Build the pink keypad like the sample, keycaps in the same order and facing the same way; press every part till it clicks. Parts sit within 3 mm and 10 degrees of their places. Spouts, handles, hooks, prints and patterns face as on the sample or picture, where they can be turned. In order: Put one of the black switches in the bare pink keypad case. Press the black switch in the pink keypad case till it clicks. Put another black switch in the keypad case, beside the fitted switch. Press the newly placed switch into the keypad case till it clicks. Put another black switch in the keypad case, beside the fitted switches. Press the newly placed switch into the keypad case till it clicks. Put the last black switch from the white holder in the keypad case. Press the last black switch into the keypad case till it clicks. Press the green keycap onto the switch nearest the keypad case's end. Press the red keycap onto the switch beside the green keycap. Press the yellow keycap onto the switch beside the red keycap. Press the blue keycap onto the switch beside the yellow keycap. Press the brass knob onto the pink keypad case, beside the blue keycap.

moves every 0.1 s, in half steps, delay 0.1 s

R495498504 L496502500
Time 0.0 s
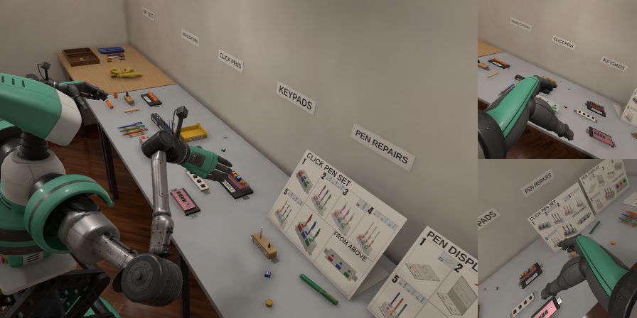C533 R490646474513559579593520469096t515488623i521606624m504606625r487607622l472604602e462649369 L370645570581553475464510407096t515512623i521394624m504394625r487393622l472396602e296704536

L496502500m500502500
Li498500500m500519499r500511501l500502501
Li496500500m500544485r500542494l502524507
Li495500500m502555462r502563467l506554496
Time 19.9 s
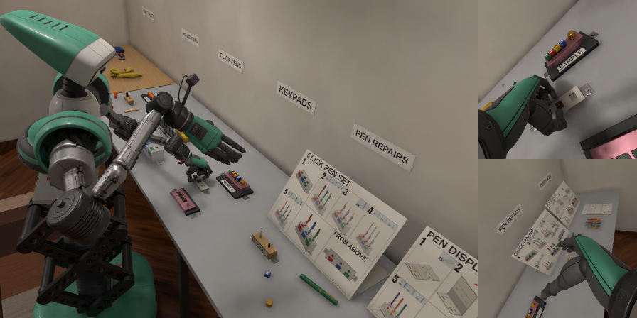C533 R501627471550560563566520428096t515488623i521606624m504606625r487607622l472604602e421631390 L473725554498600500414498449014t517473606i517433608m506456574r490460566l478461559e387692597

Li501505500
Lt500498500i501505500
Li501505500
Lt500498500i500505500
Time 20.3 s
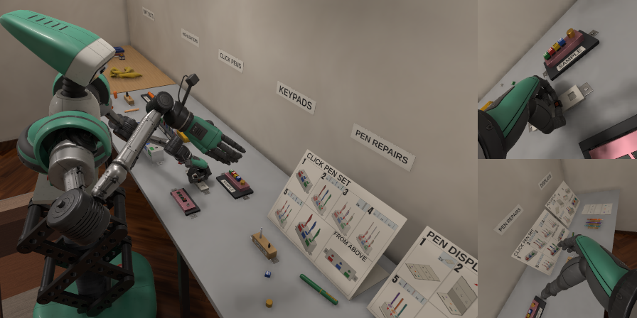C533 R501627471550559563566520428096t515488623i521606624m504606625r487607622l472604602e421631390 L473726554498600500414498449006t518469606i518439608m506456574r490460566l478461559e386692597

L497504499t500499500i499500500
Lt500499499i500502499m500500499r500500499
Lt501496498i501504498m500500497r500500497l501500498
Lt501495497i501506497
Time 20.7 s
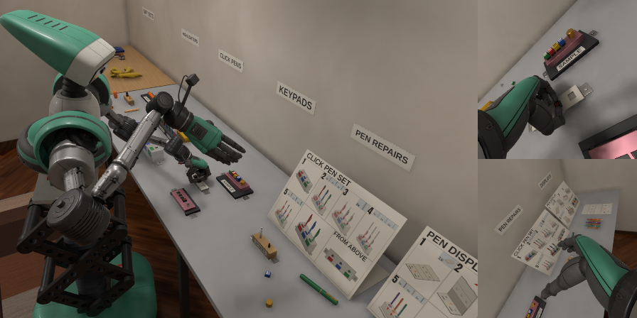C533 R501627471550559563566520428096t515488623i521606624m504606625r487607622l472604602e421631390 L473726554498600500414498449004t517468606i518441608m506456574r490460566l478461559e386692597

L497502499m500500497r500500497l501500497
L497488499t500494497i501507497m500500497r500500497
L495474494m500500497l500500498
L485462474m500500497r500500497l500500498e524494490
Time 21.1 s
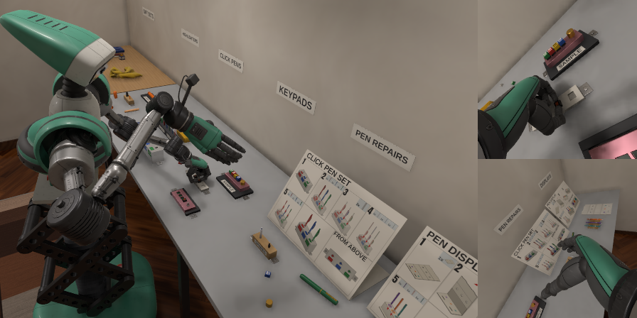C533 R501627471550560563566520428096t515488623i521606624m504606625r487607622l472604602e421631390 L473725554498600500414498449003t518467606i518441608m507456570r490460562l479460556e386692597

L475462450
L465470424500498500500m500500497r500500497l500499498
L458480405
L453494399500498500500m500500497r499499498l500499498
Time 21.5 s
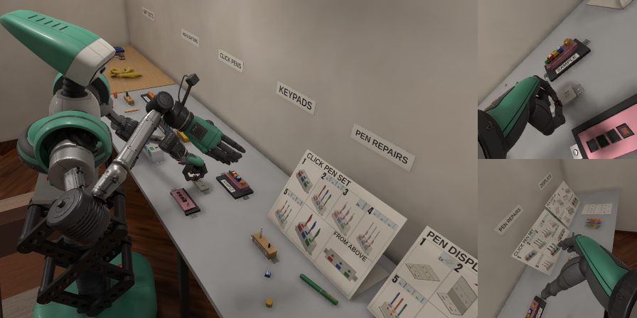C533 R501627471550560563566520428096t515488623i521606624m504606625r487607622l472604602e421631390 L469718545498600499414498449003t518467606i518441608m507456567r491460559l479460554e390692593

L456506406
L466518430
L478524455m500499498r500499499l500499499e507504474
L488518479
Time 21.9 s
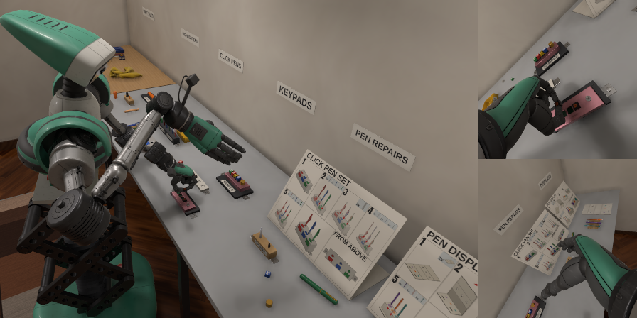C533 R501627470550560563566520428096t515488623i521606624m504606625r487607622l472604602e421631390 L461719526498600500415498448003t518467606i518441608m507456564r490459557l478459552e392696581

L496508493
Lt499495497r500499499
hold
L496502500
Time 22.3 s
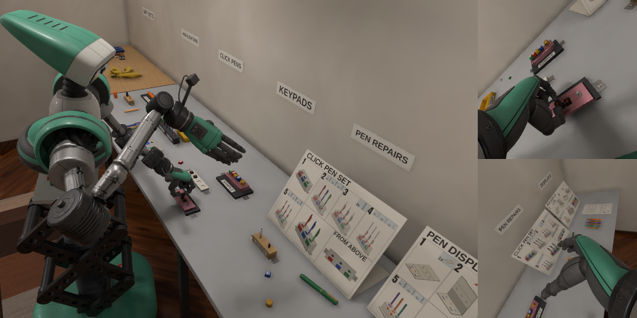C533 R501627471550560563566520428096t515488623i521606624m504606625r487607622l472604602e421631390 L460721524498600500415498448004t518467606i518441608m507455563r490458557l478458551e393696579

L496506500501502497500
L496512500503504496500
L498514501
L498514501
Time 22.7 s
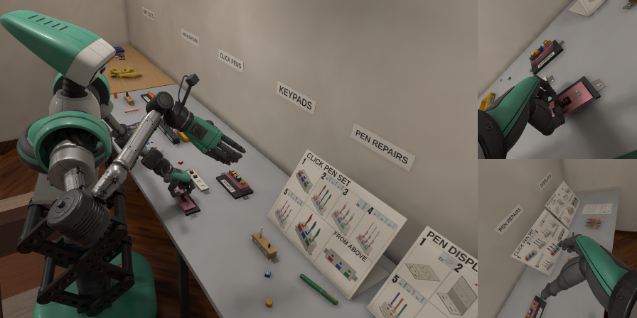C533 R501627471550560563566520428096t515488623i521606624m504606625r487607622l472604602e421631390 L459722524499600500414499449003t518467606i518441608m507455563r490458556l478458551e392696580

L497514499502500499500
L497512499
hold
hold
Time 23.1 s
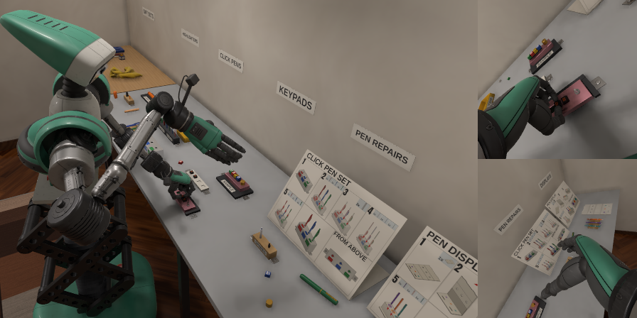C533 R501627471550560563566520428096t515488623i521606624m504606625r487607622l472604602e421631390 L459724524499600501414500450003t517467606i518441608m507455563r490458556l478458551e391697580

Lt500497498i501506497r500499500
Lt500499499i500502499r500499500
Lt500501500i500499500r500501500
Lt500502500r500501500
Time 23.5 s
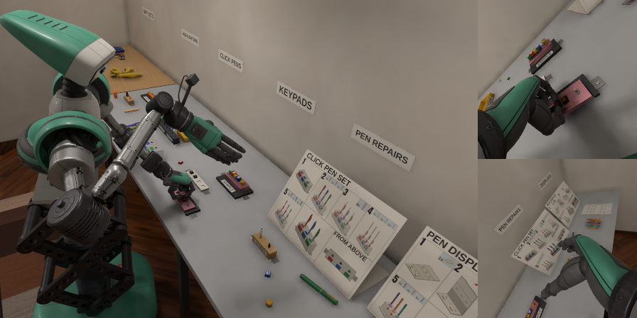C533 R501627471550560563566520428096t515488623i521606624m504606625r487607622l472604602e421631390 L459724524500600501414500450004t518467606i518441608m507455563r490457556l478458551e391697580

Lt500503500i500498500
Lt500503500i500497500
Lt500503500i499495500
Lt500501500i499495501
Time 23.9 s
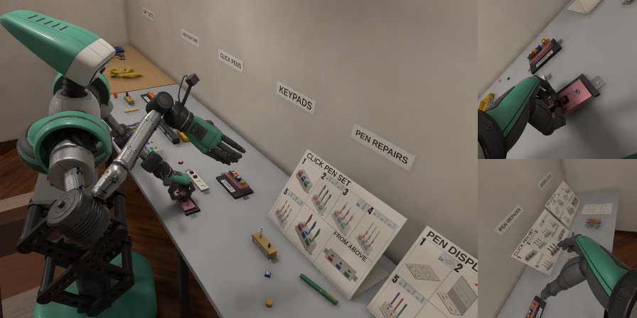C533 R501627471550560563566520428096t515488623i521606624m504606625r487607622l472604602e421631390 L459724524499600501414500450007t518470606i518440608m507455563r490458556l478458551e391697580

Li499495501
hold
L498498501
L500492500498496501500
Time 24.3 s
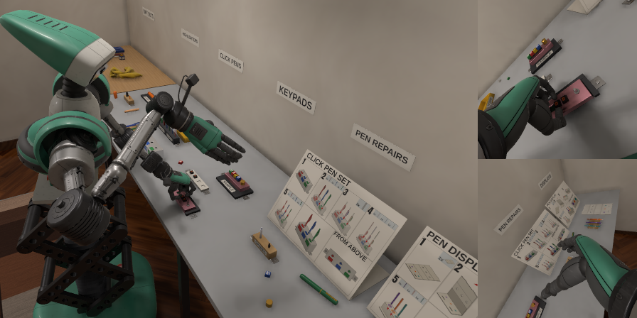C533 R501627471550559563566520428096t515488623i521606624m504606625r487607622l472604602e421631390 L459724524499600501414500450010t518471606i518435608m507455563r490458556l478458551e391697580

L499486498497492499500m500500501r500500501l500500501
L498484496497494499500i500501500m500501505r500500503l501502503
L497488499m500501506r500501503l500501503
L498494501m500500506r500501507l500502505
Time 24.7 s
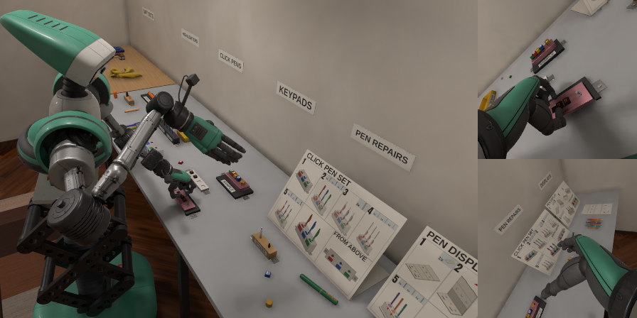C533 R501627471550560563566520428096t515488623i521606624m504606625r487607622l472604602e421631390 L459722524499600500416499446011t518471606i517434608m507456566r490458558l478459553e392697579

Lm500500506
L497500499m500500505l500500503
Lr500500502l501500502
Lt500498500i501503499m500500502r500500502l501500502
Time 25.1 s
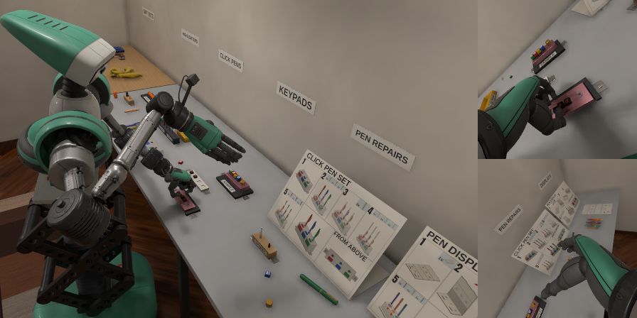C533 R501627471550560563566520428096t515488623i521606624m504606625r487607622l472604602e421631390 L459721524499600500416499446010t518471606i517435608m507456573r490459564l478460557e392697579

Lt500495500i501506499
hold
L498502501i500505500
Li500504500
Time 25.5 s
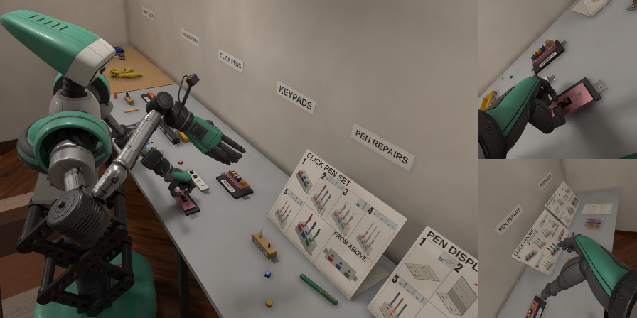C533 R501627471550560563566520428096t515488623i521606624m504606625r487607622l472604602e421631390 L459721524499600500416499446003t518466606i518440607m507456574r490459566l479461559e392697579

L498508501t500499500
L497512499t500498500i500502500
L497518499502496499500t500497500
L497520499502490499500t500500499i500502499
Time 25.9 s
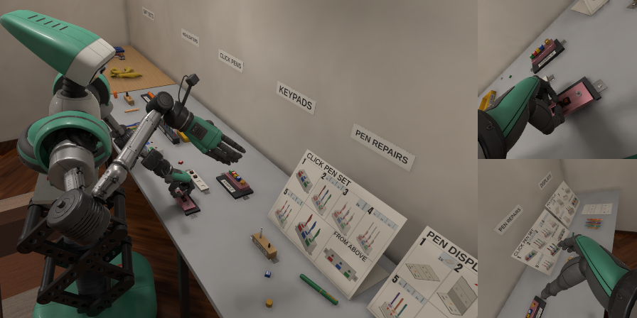C533 R501627471550560563566520428096t515488623i521606624m504606625r487607622l472604602e421631390 L459722524499600500416499446000t518464606i519443608m507456574r490459566l479461559e391697579

L497522499500486500500t501498498i501504498m500500498r500500498l500500499
L496526500501486502500t501496498i501505498m500500497r500500497l500500497
L496528500501490502500i501505499m500500497
L496530500m500500497r500500497
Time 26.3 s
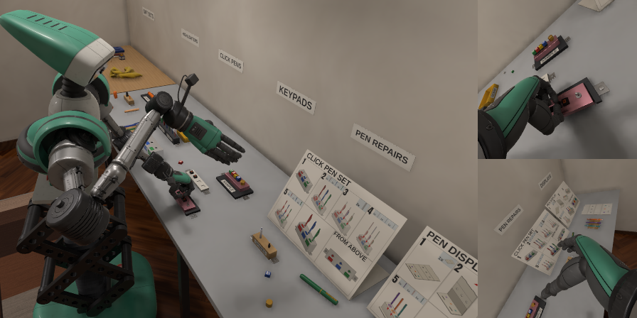C533 R500627471550559563566520428096t515488623i521606624m504606625r487607622l472604602e421631390 L460724524501600500421501439000t518463603i520446604m507456572r490459564l479461557e391697577

L496532500m500500497r500500497l501499498
Lm500500497l501499498
Lm500500497r500500497l501499498
Lm500500497l500500498
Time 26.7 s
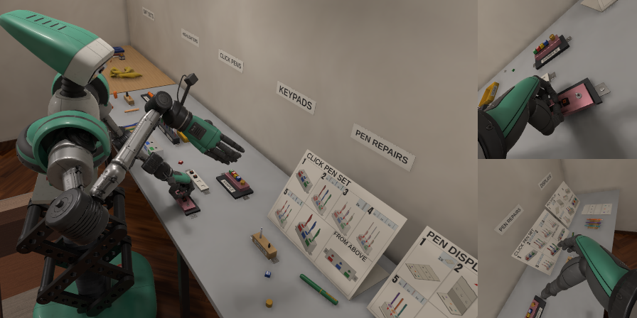C533 R500627471550559563566520428096t515488623i521606624m504606625r487607622l472604602e421631390 L460724524502600499422501438000t518463602i520446604m507456568r490459561l479460555e391698576

L496528500t501497500i500504500
L496512500503512505500t500499500i500501500m500500501r500500501l500500501e509492513
L496496500503520505500t500501500i500499500m500500502
L496488500501518502500t500502500
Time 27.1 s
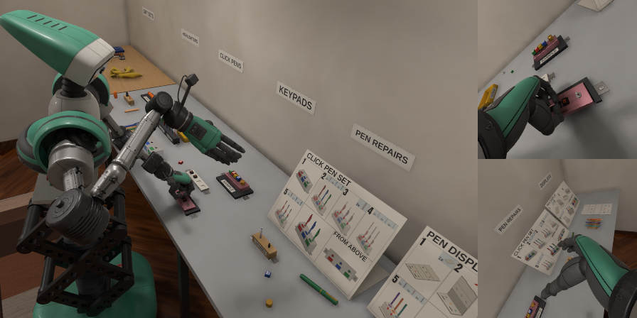C533 R501627470550559563566520428096t515488623i521606624m504606625r487607622l472604602e421631390 L460724524500600500419500442000t518463603i520446604m507456567r491459560l479460554e391697577

L497484499t500503500i500498500
L497478499t500507502i499492502m500500503r500500502l500500501
L498472501t499508503i498489503m500500504l500500502
L500472513t499507503m500500505r500501503l500500502
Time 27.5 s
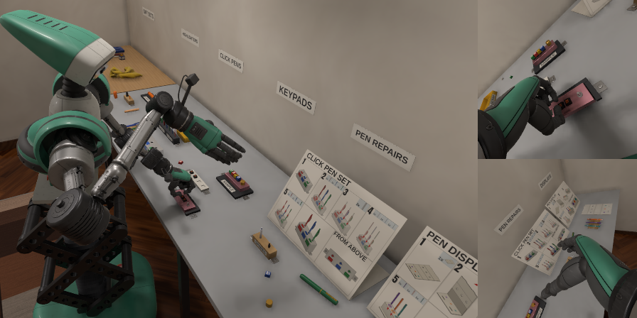C533 R501627471550559563566520428096t515488623i521606624m504606625r487607622l472604602e421630390 L459720524500600500415500447004t518468603i519441605m507456569r491459561l479460555e392696579

L504478531t500504502i499495502r499500502
L509484560500502500500i499497501r499500502l500500502
L515490582m499500501r500500502
L517500599501502502500r500500502e482480573
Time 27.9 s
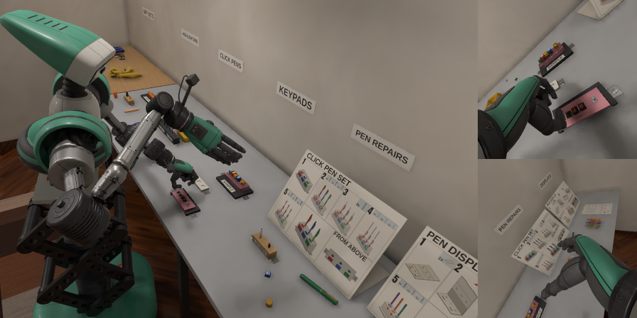C533 R501627470550559563566520428096t515488623i521606624m504606625r487607622l472604602e421630390 L461715533500600500415500447014t517473606i517433607m507456573r490460564l478460558e392695583

L518508605503504501500l500501501
L519514602502504499500m500500501
L516522592
L510528566500502500500l501501501
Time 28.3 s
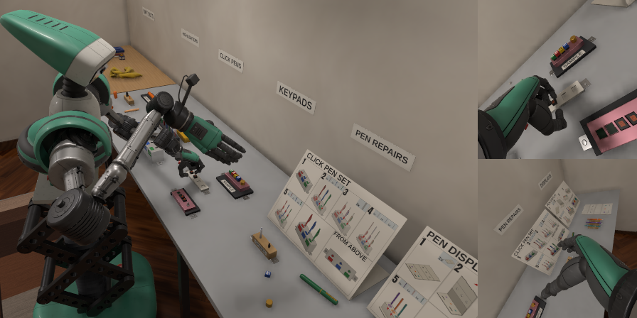C533 R501627471550560563566520428096t515488623i521606624m504606625r487607622l472604602e421630390 L465717554499600500414500449014t517473606i517432607m506456574r490460566l478460559e386691598

L507530541
L502522517
L498510505
hold
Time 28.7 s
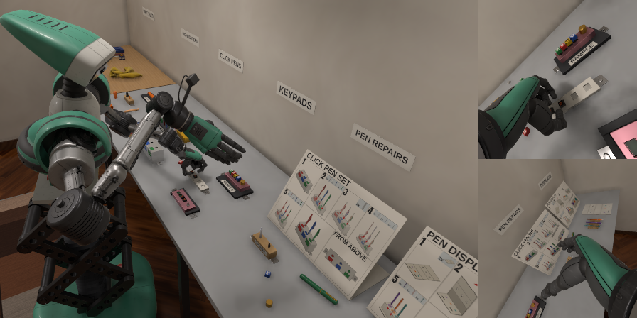C533 R501627471550560563566520428096t515488623i521606624m504606625r487607622l472604602e421630390 L467721561499600500413499450014t517473606i517432608m506456574r490460566l479461560e380690604

hold
L504516503t500498500i500503500
L507528505499500498500t500495500i501505500
L504530505
L500520500i501505500
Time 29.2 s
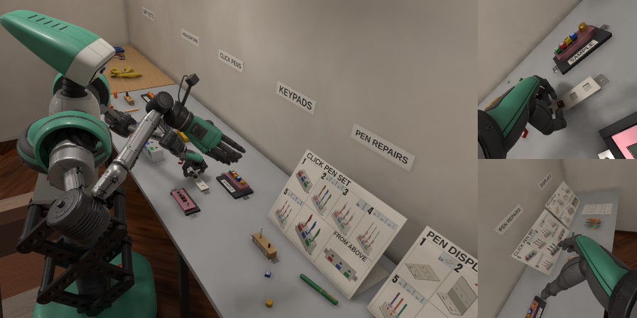C533 R501627471550559563566520428096t515488623i521606624m504606625r487607622l472604602e421630390 L468724562500600500414500450011t518472606i517434608m506456574r490460566l479461560e380690604

L497512499i500505500
Lt500499500i500505500
Lt500504500i500504500
Li501504500
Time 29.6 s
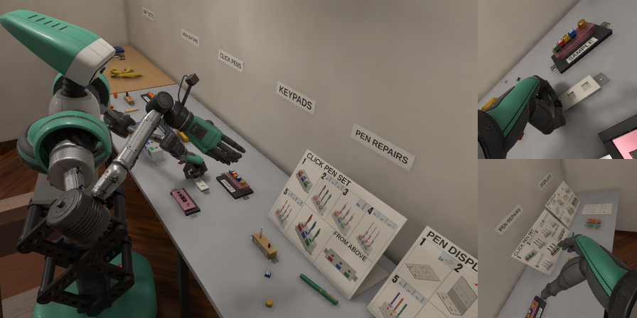C533 R501627471550559563566520428096t515488623i521606624m504606625r487607622l472604602e421630390 L468726562500600500414500450005t517468606i518440607m506456574r490460566l479461560e379690604

Lt500501500i500500501
Lt500496499i500501499m500500499r500500499l500500499
Lt500493498i500502498m500500497r500500497l500500498
L497502499t501493498i501504498l501500497
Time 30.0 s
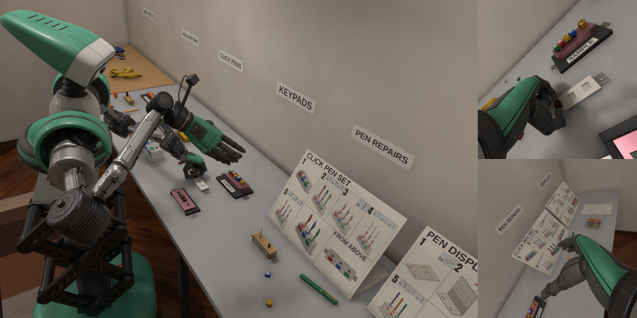C533 R501627471550560563566520428096t515488623i521606624m504606625r487607622l472604602e421630390 L468726562500600500414500450006t517470606i519442607m506456574r490460566l479461560e379690604

L497492499m500500497r500500497
L496478497i501506498m500500497r500500497l501499497
L492466484t500495498i501507497m500500497
L487462464m500500497r500500497l500500498e531500485
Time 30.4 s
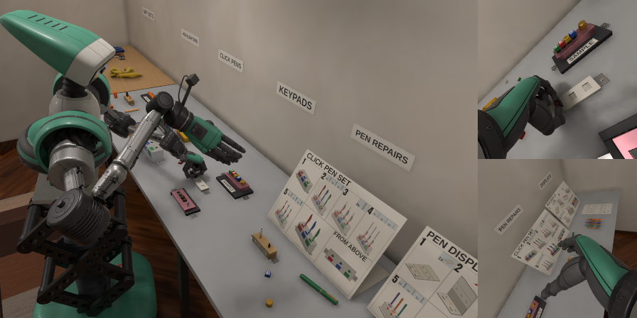C533 R501627471550560563566520428096t515488623i521606624m504606625r487607622l472604602e421630390 L468724562500600500414500450003t518467606i519441608m506456570r490460562l479461556e379690604

L479468439m500500497r500500497l500500498e537506471
L472476420e538514455
L467486409m500500497r500499498l500499498e536518442
L467494405500498500500e534518437
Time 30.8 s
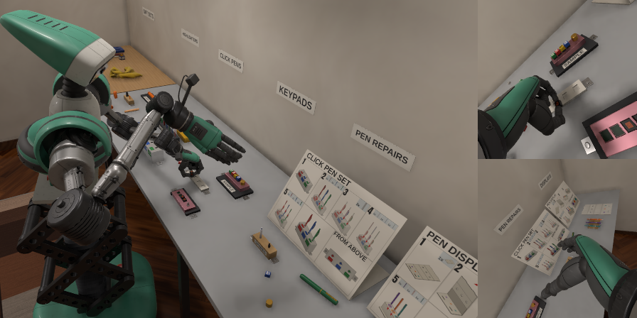C533 R501627471550560563566520428096t515488623i521606624m504606625r487607622l472604602e421631390 L464718551500600500414500450003t518467606i519442608m506456567r490460559l479460553e384692599

L469504408m500500497r500499498l500499498
L470512421
L477520444
L485524465m500499499r499498499l500499499
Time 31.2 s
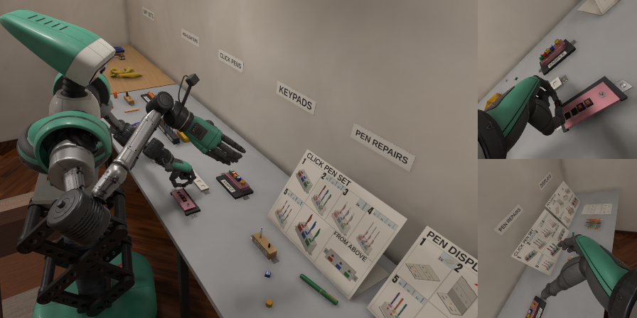C533 R501627470550559563566520428096t515488623i521606624m504606625r487607622l472604602e421631390 L459718533500600500414500449003t518467606i519442608m506456563r490459557l478459551e389696587

L492518484
hold
L497502499
hold
hold
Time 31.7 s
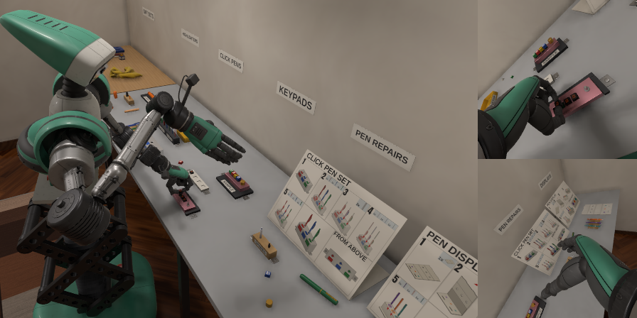C533 R501627471550560563566520428096t515488623i521606624m504606625r487607622l472604602e421631390 L457721528500600500414500449004t518467606i519442608m506455562r490457556l478458551e389697583

L498506501501502497500
L496510502500504496500
L496514500
L497514499
L500512500502500499500
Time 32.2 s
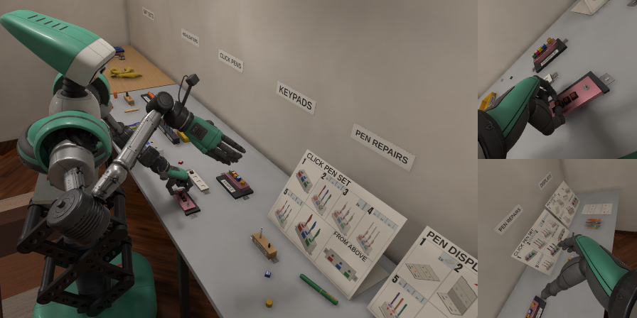C533 R501627471550560563566520428096t515488623i521606624m504606625r487607622l472604602e421631390 L457722528502600500413501450004t518467606i519442608m506455562r490457556l478458551e387697585

L498510501
hold
L497504499
L497504499
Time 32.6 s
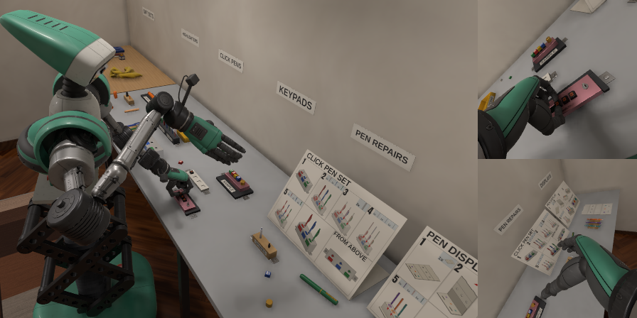C533 R501627471550560563566520428096t515488623i521606624m504606625r487607622l472604602e421631390 L457724528502600501413502450003t518467606i519441608m506455562r490457556l478458551e387697585

hold
hold
hold
Lt500498499i500504498
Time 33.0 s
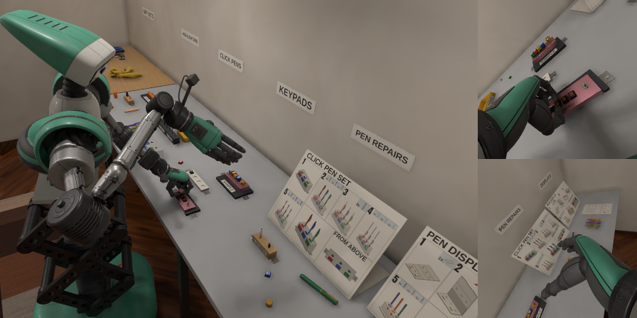C533 R501627471550560563566520428096t515488623i521606624m504606625r487607622l472604602e421631390 L457724528502600501413502450003t518467606i519441608m506455562r490457556l478458551e387697585

Lt500501500i500501500
Li500499500
Lt500502500i500498500
Lt500502500i500497500
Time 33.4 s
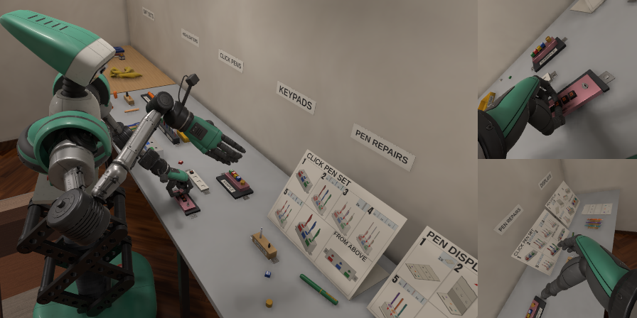C533 R501627471550560563566520428096t515488623i521606624m504606625r487607622l472604602e421631390 L457724528502600501413502450005t518468607i519441608m506455562r490457556l478458551e387697585

Lt500503500i500497500
Li500496500
hold
hold
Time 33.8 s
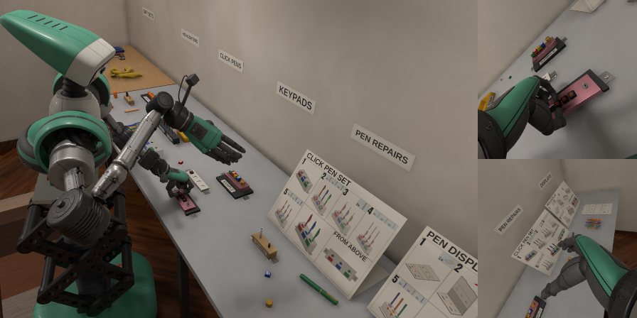C533 R501627471550560563566520428096t515488623i521606624m504606625r487607622l472604602e421631390 L457724528502600501413502450010t518471606i519437608m506455562r490457556l478458551e387697585

Li499500500
L497500499i500501500
hold
L497494499498498501500i500499500m500500502r500501501l500501501
L499486498499494503500m500501506r500503503
L498482496500492504500m500502507r500502506l500501504
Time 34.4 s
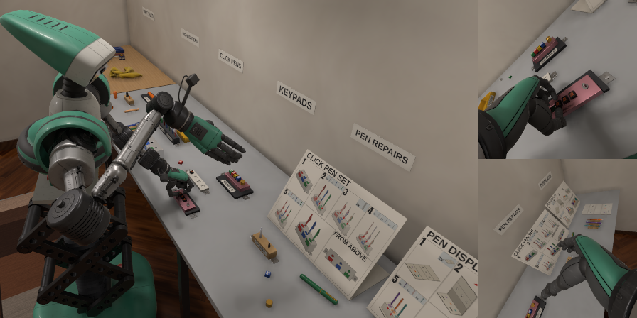C533 R501627471550560563566520428096t515488623i521606624m504606625r487607622l472604602e421631390 L457723528501600500414501450010t518471606i518436608m506455564r490458556l478459551e387697585

L499486498m500501507r500501504l501503505
L497490499m500500506r500500503l501501506
Lr500500502
Lr500500502l500499503
